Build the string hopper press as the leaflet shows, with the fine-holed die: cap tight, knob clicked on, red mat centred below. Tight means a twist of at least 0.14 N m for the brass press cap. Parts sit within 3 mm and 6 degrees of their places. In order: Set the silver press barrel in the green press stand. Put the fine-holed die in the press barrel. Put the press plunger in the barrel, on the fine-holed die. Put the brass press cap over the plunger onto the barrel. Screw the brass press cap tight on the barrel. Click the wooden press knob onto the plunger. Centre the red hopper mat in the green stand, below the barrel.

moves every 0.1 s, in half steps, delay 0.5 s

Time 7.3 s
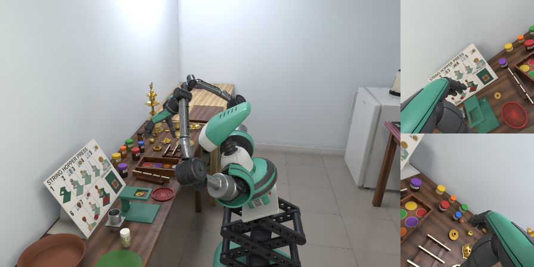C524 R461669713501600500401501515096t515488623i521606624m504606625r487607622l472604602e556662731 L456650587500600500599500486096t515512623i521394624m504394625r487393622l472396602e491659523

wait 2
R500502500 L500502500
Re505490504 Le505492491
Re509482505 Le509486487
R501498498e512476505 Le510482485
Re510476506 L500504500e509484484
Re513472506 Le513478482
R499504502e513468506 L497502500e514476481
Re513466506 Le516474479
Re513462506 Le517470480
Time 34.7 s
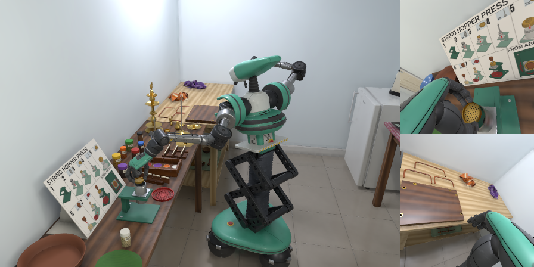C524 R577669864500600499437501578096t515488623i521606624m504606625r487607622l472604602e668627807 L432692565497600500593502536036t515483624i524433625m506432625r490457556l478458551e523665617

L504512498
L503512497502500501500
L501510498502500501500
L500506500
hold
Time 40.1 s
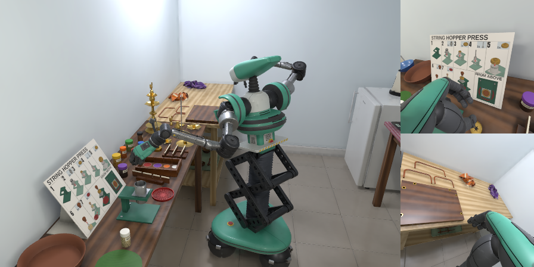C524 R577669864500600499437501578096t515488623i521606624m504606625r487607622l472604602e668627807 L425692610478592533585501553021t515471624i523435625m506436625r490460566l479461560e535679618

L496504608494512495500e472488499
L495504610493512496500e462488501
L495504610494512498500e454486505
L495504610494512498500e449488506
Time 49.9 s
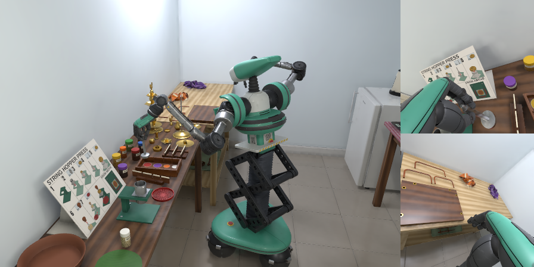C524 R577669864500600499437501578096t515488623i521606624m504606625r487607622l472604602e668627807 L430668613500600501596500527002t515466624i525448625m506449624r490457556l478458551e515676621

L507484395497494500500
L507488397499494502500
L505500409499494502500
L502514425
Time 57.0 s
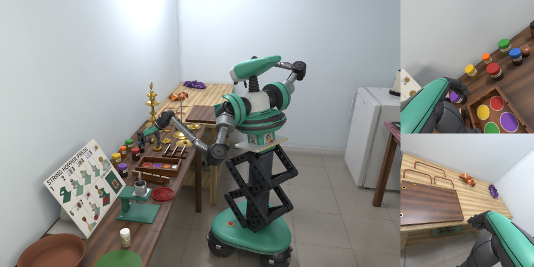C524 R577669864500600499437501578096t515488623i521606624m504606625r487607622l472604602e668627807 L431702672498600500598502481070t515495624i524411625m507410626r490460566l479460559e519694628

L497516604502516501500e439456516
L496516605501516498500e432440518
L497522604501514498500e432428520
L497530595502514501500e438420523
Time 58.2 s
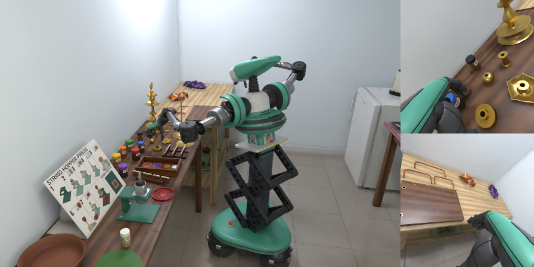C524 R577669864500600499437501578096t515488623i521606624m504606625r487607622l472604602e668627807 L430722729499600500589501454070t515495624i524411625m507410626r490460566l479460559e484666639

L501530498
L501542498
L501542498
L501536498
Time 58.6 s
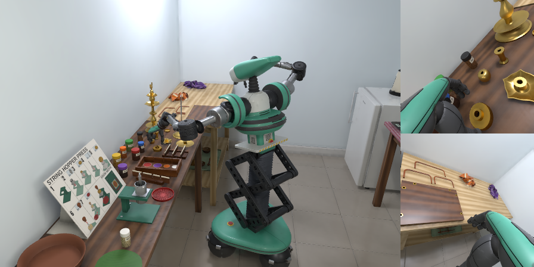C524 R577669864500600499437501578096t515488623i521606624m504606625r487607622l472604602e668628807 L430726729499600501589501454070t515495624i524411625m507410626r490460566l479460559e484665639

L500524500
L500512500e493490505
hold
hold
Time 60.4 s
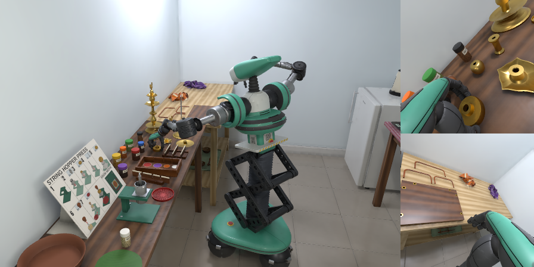C524 R577669864500600499437501578096t515488623i521606624m504606625r487607622l472604602e668627807 L430737729499600501589501454056t515491624i524420625m506419625r490460566l479460559e482663641

Lt501476497i499512499m500510498
L500488500t501478497r500500497
L500466500t501477496i499513498m499512497r500500497l501499498
L500440500l501499498
L501418498t502478497r500500497l501499498
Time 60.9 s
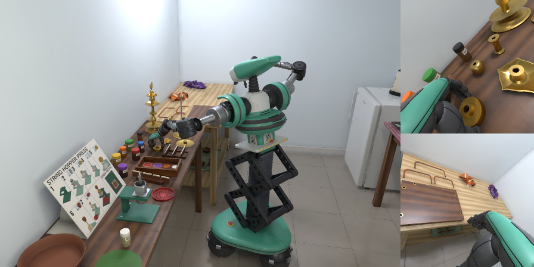C524 R577669864500600499437501578096t515488623i521606624m504606625r487607622l472604602e668627807 L430737729499600501589501454054t515490624i524420625m506421625r490460566l479460559e482663641

L503408500r500499497l500500498
L502408501
L500408500i499512498r500499497l500500498
L500408500e500504500
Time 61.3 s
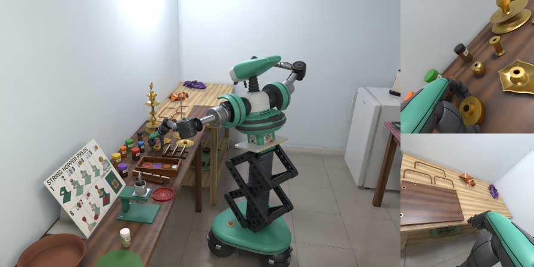C524 R577669864500600499437501578096t515488623i521606624m504606625r487607622l472604602e668627807 L430732729499600501589501454052t515488624i524421626m506422625r490460562l479460556e484664640

L504408498
L505406497500502500500t501477497r500499499l500499499
L511404494500504500500
L520404489498506499500
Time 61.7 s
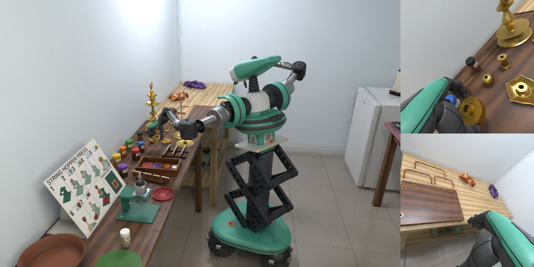C524 R577669864500600499437501578096t515488623i521606624m504606625r487607622l472604602e668627807 L430713729499600501589502454052t515489624i524421625m506422625r490459559l479460553e485663638

L530406484498508499500r500499499
L537412479500510500500
L537426479500512500500
L529446482498510499500
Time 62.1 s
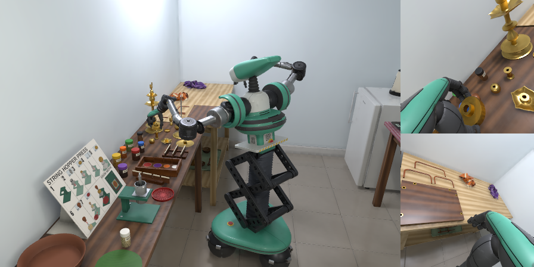C524 R577669864500600499437501578096t515488623i521606624m504606625r487607622l472604602e668627807 L431690728499600501588502453052t515489624i524421625m506423625r490458557l478459552e484663639

L518468489498506499500
L507486495
hold
hold
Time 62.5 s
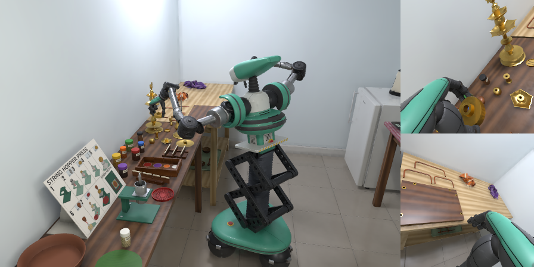C524 R577669864500600499437501578096t515488623i521606624m504606625r487607622l472604602e668627807 L438672724499600501585502447052t514489624i524421625m506423625r490458556l478458551e484662639

B499502501
B498506506
B496511512
B494516518
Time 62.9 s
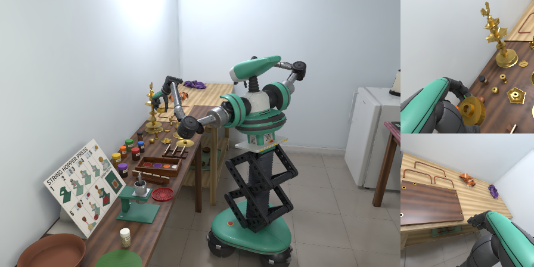C524 R577669864500600499437501578096t515488623i521606624m504606625r487607622l472604602e668627807 L440668723499600500583501444052t514489624i524421625m506423625r490458556l478458551e484662639

B492522523
B490528529
Lm501510498 B488532534
B486536539
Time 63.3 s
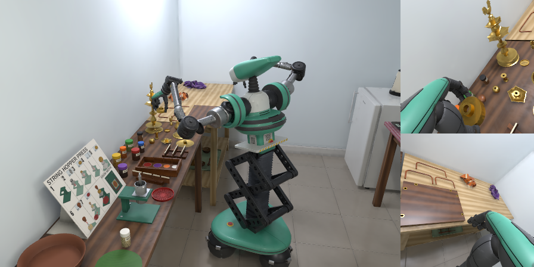C524 R572670861500600499436501576096t515488623i521606624m504606625r487607622l472604602e665628807 L439667717499600500584501446052t514489624i524421625m506423625r490458556l478458551e484662635

B484540543
B483543546
B482545549
B481548552
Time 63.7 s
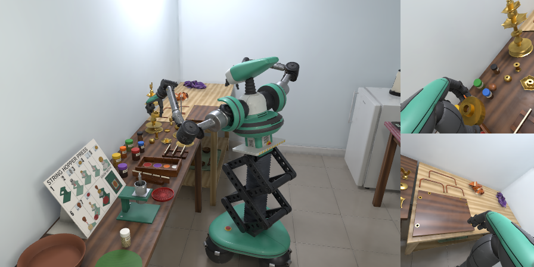C524 R554670849500600499430501571096t515488623i521606624m504606625r487607622l472604602e651628802 L433668695499600500588501453052t514489624i524421625m506423625r490458556l478458551e485662616

B480550553
B480550554
B479550555
B479550554
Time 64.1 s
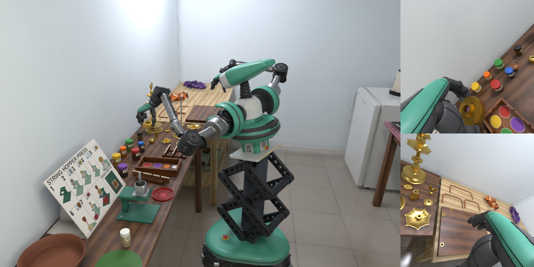C524 R522669821501600499419501559096t515488623i521606624m504606625r487607622l472604602e628627792 L427668650499600500595501468052t514489624i524421625m507422625r490458556l478458551e490662584

B480549552
B482547551
B483544549
B484542545
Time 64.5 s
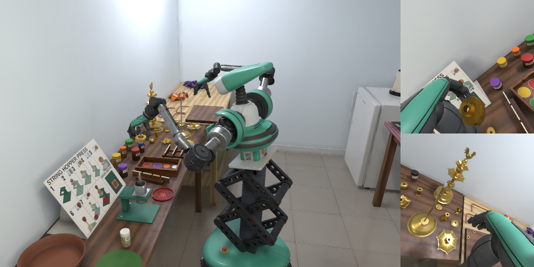C524 R497669791501600500412501547096t515488623i521606624m504606625r487607622l472604602e603627776 L427668608499600500598501482052t514489624i524421625m507422625r490458556l478458551e501662548

B485538541
B486534537
B488530532
B491526527
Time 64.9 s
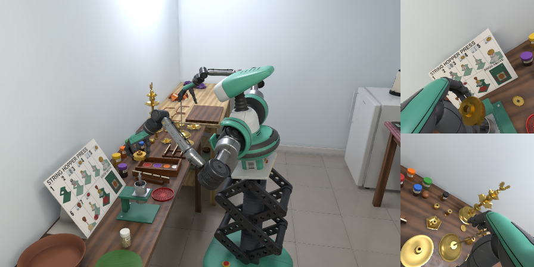C524 R475669756501600500405501533096t515488623i521606624m504606625r487607622l472604602e583627757 L435668564499600500600501497052t514489624i524421625m507422625r490458556l478458551e517662517

B493520521
B495514516
B497508509
Lt503477496m499511497
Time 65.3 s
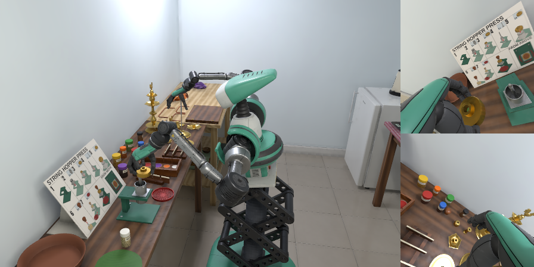C524 R463669728501600500402501522096t515488623i521606624m504606625r487607622l472604602e570627742 L445668532499600500600501509052t514489624i524421625m507422625r490458556l478458551e532662495

hold
hold
hold
hold
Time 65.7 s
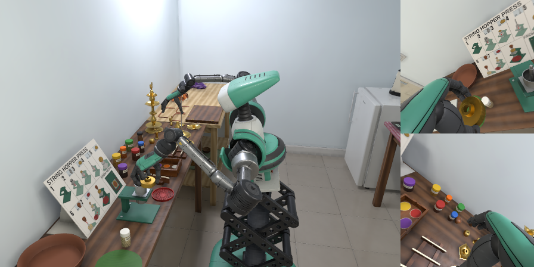C524 R458669715501600500401501517096t515488623i521606624m504606625r487607622l472604602e564627735 L450668519499600500599501514052t514489624i524421625m507422625r490458556l478458551e539662486

hold
hold
L502498501
hold
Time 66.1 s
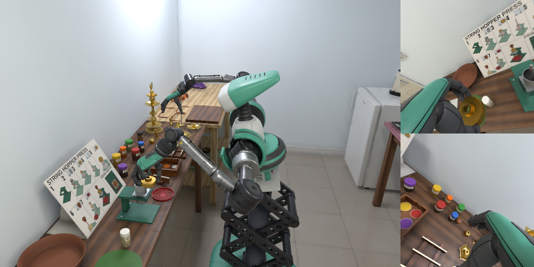C524 R458670716501600500401501517096t515488623i521606624m504606625r487607622l472604602e564627735 L450668520499600500599501514052t515489624i524421625m506423625r490458556l478458551e539662486

hold
L496500510500490500500
L492504525500478500500
L486508541500466500500
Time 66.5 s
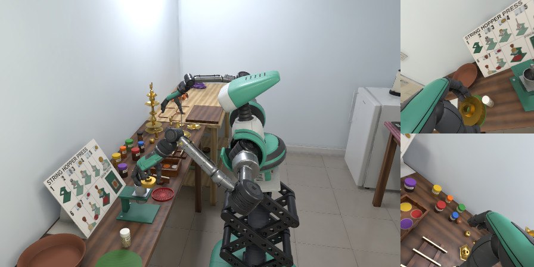C524 R458669716501600500401501517096t515488623i521606624m504606625r487607622l472604602e564627735 L450668520499600500599501514052t515489624i524421625m506423625r490458556l478458551e539662486

L481510552500456500500
L476514567500442500500t501477497m500510498
L472516579500432500500
L471514576502434501500
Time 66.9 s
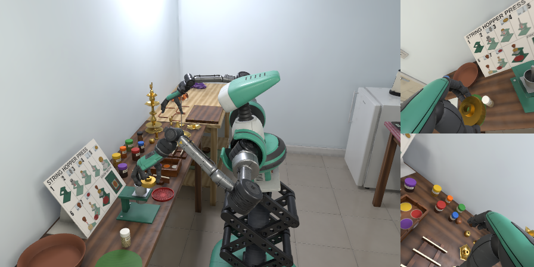C524 R458669716501600500401501517096t515488623i521606624m504606625r487607622l472604602e564627735 L450668522499600500598501522052t515489624i524421625m506423625r490458556l478458551e537660486

L474512570502440501500e403452556
L476514567501442498500e415438564
L475514571501438498500e425412580
L474512573500432500500e433406595
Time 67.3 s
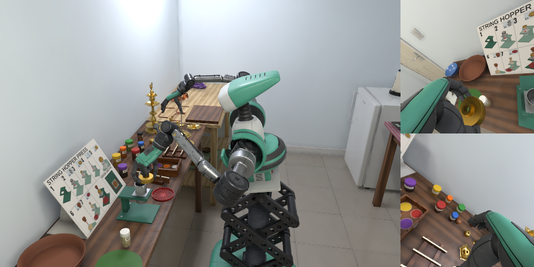C524 R458669716501600500401501517096t515488623i521606624m504606625r487607622l472604602e564627735 L444672538499600499577501564052t515489624i524421625m506422625r490458556l478458551e519652491

L476508567500438503500e446424596
L481510555500452503500e459452581
L488514535500468503500e474474554
L494516519500482500500e485488532
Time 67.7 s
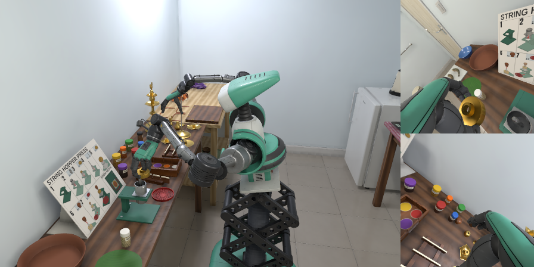C524 R458669716501600500401501517096t515488623i521606624m504606625r487607622l472604602e564627735 L438675553500600499540501592052t515489624i524421625m506422625r490458556l478458551e500638506

L499510507e494496513
L499502502
L500498500502500501500
hold
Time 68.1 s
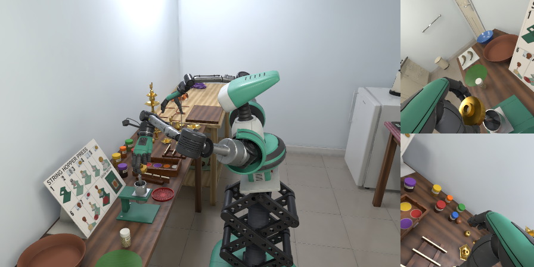C524 R458669716501600500401501517096t515488623i521606624m504606625r487607622l472604602e564627735 L435678563499600498509502600052t515489624i524421625m506422625r490458556l478458551e491626523

hold
L497510503498500499500e498492511
L493522505497500497500e496488520
L493528505e493498515
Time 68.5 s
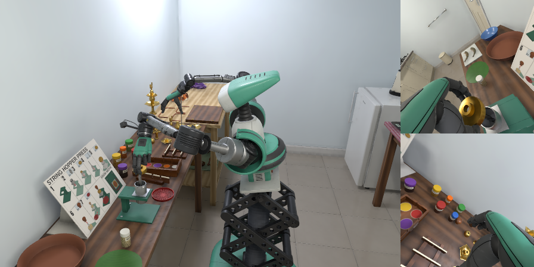C524 R458669716501600500401501517096t515488623i521606624m504606625r487607622l472604602e564627735 L434679564499600498507502600052t515489624i524421625m506422625r490458556l478458551e490626525

L497528503e493506505
L501526498e494508500
L501522498501500498500e496508499
L500518500e498504499
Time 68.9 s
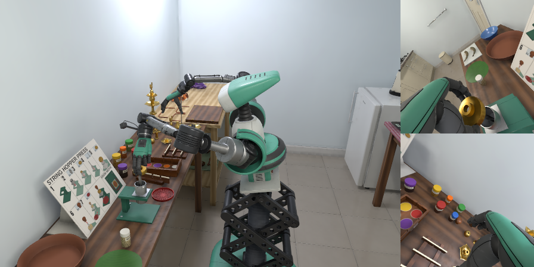C524 R458669716501600500401501517096t515488623i521606624m504606625r487607622l472604602e564628735 L434682564500600497507503600052t515489624i524421625m506422625r490458556l478458551e489624527

L502516501
hold
L501502498
hold
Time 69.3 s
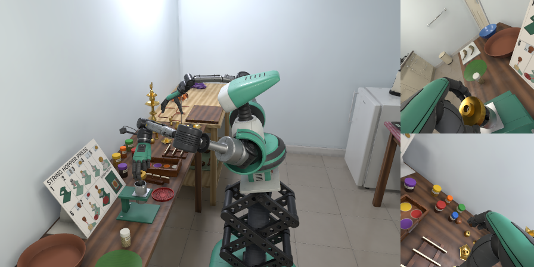C524 R458669716501600500401501517096t515488623i521606624m504606625r487607622l472604602e564627735 L433688565501600498507502600052t515489624i524421625m506422625r490458556l478458551e488626527

hold
L500500500500488500500
L500504503500474500500
L500508503500460500500
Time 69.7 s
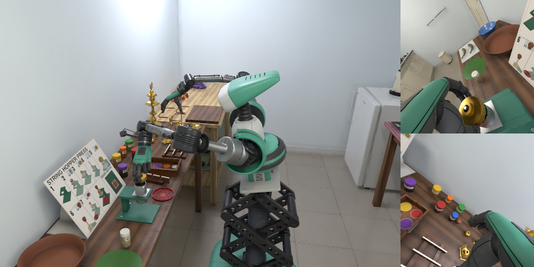C524 R458669716501600500401501517096t515488623i521606624m504606625r487607622l472604602e564627735 L433690565501600498507502600052t515489624i524421625m506422625r490458556l478458551e488627527

L500510500500448500500
L500508500500448500500
L502508501500454500500e486502528
L500510500500468500500e496490523
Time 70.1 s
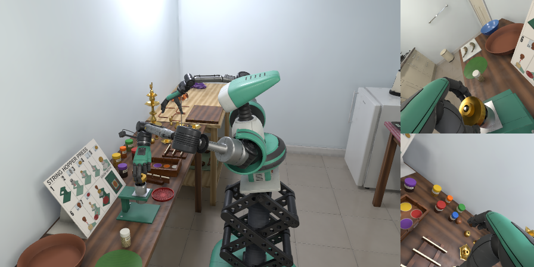C524 R458669716501600500401501517096t515488623i521606624m504606625r487607622l472604602e564627735 L433691565501600498494502600052t515489624i524421625m506422625r490458556l478458551e487627529

L500510500500482500500e497496513
L500512500e498500506
L501516498500502500500
L501510498500522500500
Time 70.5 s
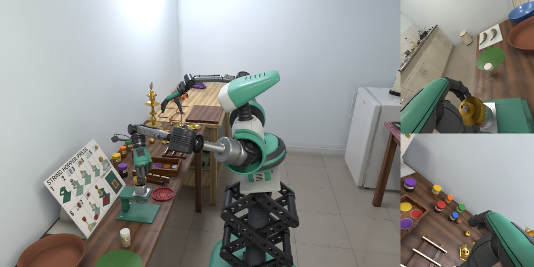C524 R458669716501600500401501517096t515488623i521606624m504606625r487607622l472604602e564628735 L433694565502600498459503591052t515489624i524421625m506422625r490458556l478458551e483629534

L500502500500544500500
L498500499500572500500
L500502497500592500500
L500502497500600500500
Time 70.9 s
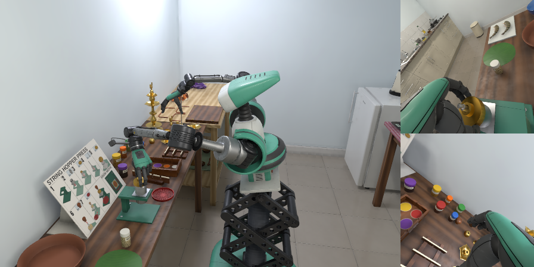C524 R458669716501600500401501517096t515488623i521606624m504606625r487607622l472604602e564627735 L433697565502600498455503589052t515489624i524421625m506422625r490458556l478458551e483629536

L500500497500602500500
L498502499500604500500
L500502500500604500500e550552409
L500500500500602500500e556574405
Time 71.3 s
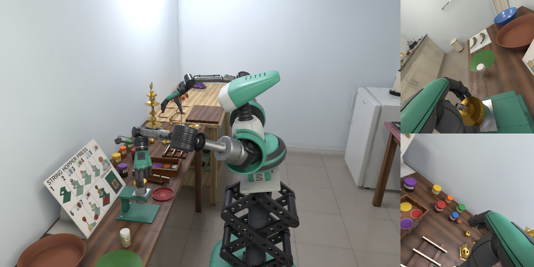C524 R458669716501600500401501517096t515488623i521606624m504606625r487607622l472604602e564627735 L433697565501600497512503599052t515489624i524421625m506422625r490458556l478458551e486627529

L498500499500602500500
L498500499500602500500
L500500500501602498500
L500500500501600498500
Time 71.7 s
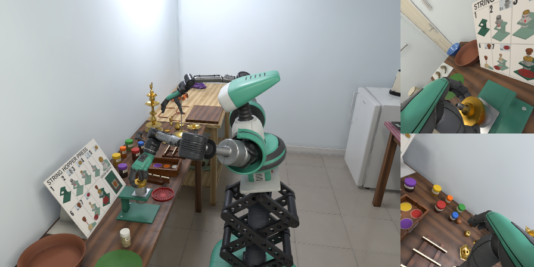C524 R458669716501600500401501517096t515488623i521606624m504606625r487607622l472604602e564627735 L433697565499600498579502562052t515488624i524421625m506422625r490458556l478458551e496632512

L500500500503598500500
L500500500503594500500e522514490
L500500500501590498500
L500500500501592498500
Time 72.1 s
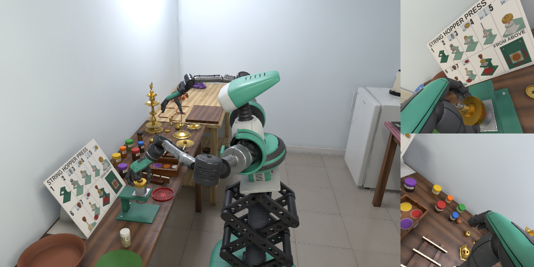C524 R458669716501600500401501517096t515488623i521606624m504606625r487607622l472604602e564628735 L433697565499600498600501499052t515488624i524421625m506422625r490458556l478458551e510645497

L499500502501594498500
L499500502501598498500
L499500502501602496500t500478496
L500500503501602496500
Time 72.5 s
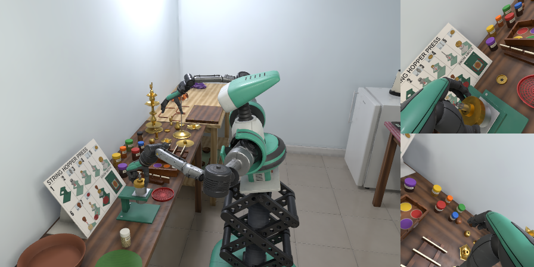C524 R458669716501600500401501517096t515488623i521606624m504606625r487607622l472604602e564627735 L432697565498600499575501434052t515488624i524421625m506422625r490458556l478458551e514649494

L500500503501602498500
L502500501500604497500e423494573
L502500501500604497500
L502500501498604499500e436490582
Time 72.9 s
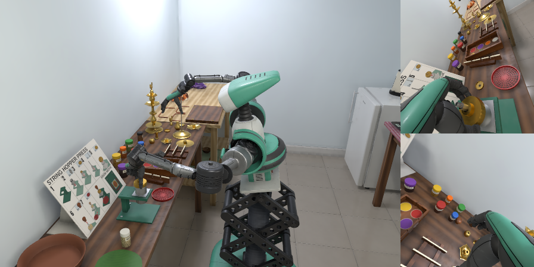C524 R458669716501600500401501517096t515488623i521606624m504606625r487607622l472604602e564627735 L432698565499600500502500400052t515488624i524421625m506422625r490458556l478458551e504648500

L502500501498604499500
L502500501497604497500e455492580
L502500501497604497500e470470574
L502500501497592500500e480448565
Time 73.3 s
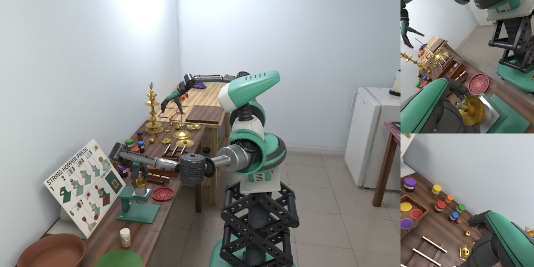C524 R458669716501600500401501517096t515488623i521606624m504606625r487607622l472604602e564627735 L433698565500600501439501421052t515488624i524421625m506422625r490458556l478458551e489647514

L502500501497570500500e493454544
L500500500498544499500e499474528
L499500502498520499500
hold
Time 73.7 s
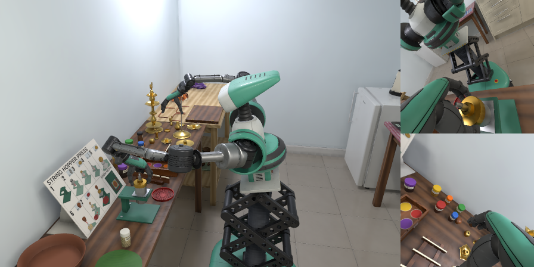C524 R458669716501600500401501517096t515488623i521606624m504606625r487607622l472604602e564627735 L433698565502600501401502487052t515488624i524421625m506422625r490458556l478458551e480644530

hold
hold
Lt500489499i499506499m500506499
L499496502t500501500i500501500m500501500
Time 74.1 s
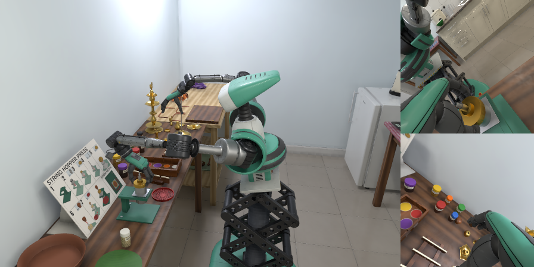C524 R458669716501600500401501517096t515488623i521606624m504606625r487607622l472604602e564627735 L433698565503600499403503523052t515488624i524421625m506422625r490458556l478458551e479637536

Li500499500m500499500
L499498502500496500500t500502500i500499500m500499500
L500498500500476500500t500502500i500498500m500498500
L500498500500452500500t500503500i500498500m500498500e506500484
L499500502502424501500t500507500i500492500m500490500r500500503l500501501e509512465
L500500500502400501500t500509500i500489500m500487500r500501504l501503503
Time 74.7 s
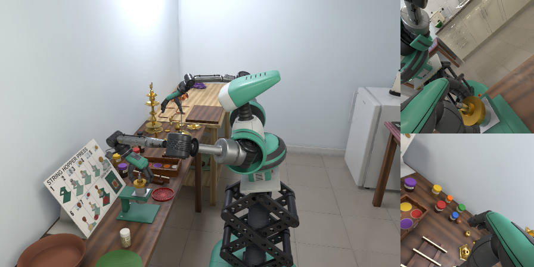C524 R458669716501600500401501517096t515488623i521606624m504606625r487607622l472604602e564627735 L433697565503600499403503523055t515490624i524419625m507421626r490458556l478458551e479637537

L500500497500390500500t500507500r500503504l501502505
Re500498500 L498494499500390500500m500495499r500501505l500501503e546524410
L500498500503390500500l500500502
L500498497502388501500r500500504l500500502
